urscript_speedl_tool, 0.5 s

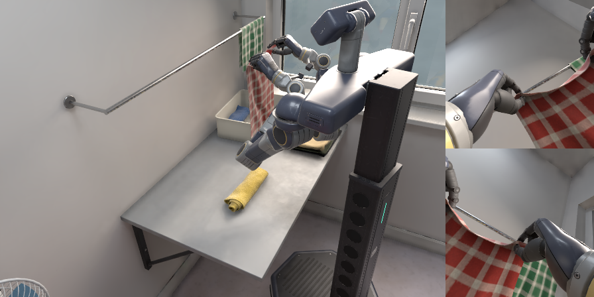R 178 535 1576, -92 24 30, -23 -97 7, 0, tips 16 41 123, 17 54 124, 7 45 63, -10 43 56, -22 42 51. L 82 535 1411, -72 24 65, 16 97 -17, 0, tips 16 -41 122, 17 -54 124, 7 -45 62, -10 -43 56, -22 -42 51. Base. Camera 1808, -4 56 83, 100 7 0

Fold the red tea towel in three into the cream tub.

speedl(in_tool([-0.013, 0.104, 0.011, 0.18, 0.01, 0.02]), a=5) # right
rq_move(255) # right
set_thumb([0.000, 0.000, 0.000]) # right
set_index([0.000, 0.000, 0.000]) # right
set_middle([0.000, 0.000, 0.000]) # right
set_ring([0.000, 0.000, 0.000]) # right
set_little([0.000, 0.000, 0.000]) # right
speedl(in_tool([-0.005, -0.105, 0.011, -0.19, 0.01, -0.03]), a=5) # left
rq_move(255) # left
set_thumb([0.000, 0.000, 0.000]) # left
set_index([0.000, 0.000, 0.000]) # left
set_middle([0.000, 0.000, 0.000]) # left
set_ring([0.000, 0.000, 0.000]) # left
set_little([0.000, 0.000, 0.000]) # left
set_base([0.000, 0.000, 0.000])
